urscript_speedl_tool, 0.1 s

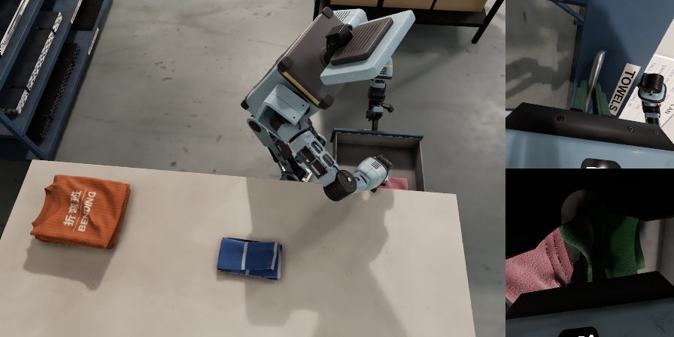R 494 1734 777, -8 99 -7, -99 -8 11, 9. L 568 1734 1081, -8 33 -94, -3 -94 -33, 12. Base. Camera 2418, -2 89 46, 100 3 0

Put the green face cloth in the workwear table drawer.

speedl(in_tool([0.001, -0.031, -0.021, -0.16, 0.03, -0.02]), a=5) # right
rq_move(244) # right
speedl(in_tool([0.000, 0.000, 0.000, 0.00, 0.00, 0.00]), a=5) # left
rq_move(241) # left
set_base([0.000, 0.000, 0.00])
